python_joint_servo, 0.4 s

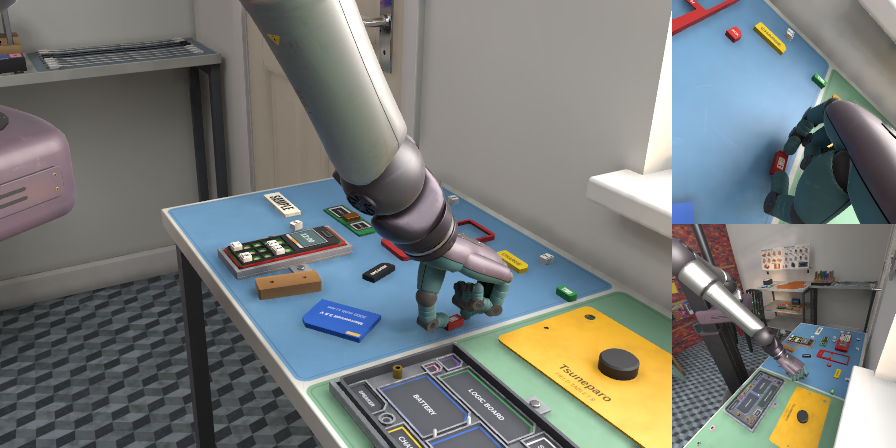R joints 85 67 36 105 21 -14 -73, 401 -359 3, 0 0 -100, 90 -43 0, 9, tips 18 30 106, 18 64 108, 6 43 65, -10 41 58, -22 41 53. Torso joints 746. Base. Camera -260 -647 450, 76 51 -41, 56 -83 0
arm.servo_j([1.478, 1.172, 0.636, 1.835, 0.375, -0.249, -1.278])
arm.gripper.move(0.009)
arm.move_thumb(0.018, 0.030, 0.106)
arm.move_index(0.018, 0.064, 0.108)
arm.move_middle(0.006, 0.043, 0.065)
arm.move_ring(-0.010, 0.041, 0.058)
arm.move_little(-0.022, 0.041, 0.053)
torso.move(0.746)
base.move(0.000, 0.000, 0.000)

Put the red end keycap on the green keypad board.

arm.servo_j([1.443, 1.030, 0.656, 1.940, 0.522, -0.322, -1.224])
arm.gripper.move(0.000)
arm.move_thumb(0.018, 0.033, 0.105)
arm.move_index(0.019, 0.059, 0.106)
arm.move_middle(0.006, 0.044, 0.063)
arm.move_ring(-0.010, 0.042, 0.056)
arm.move_little(-0.022, 0.042, 0.051)
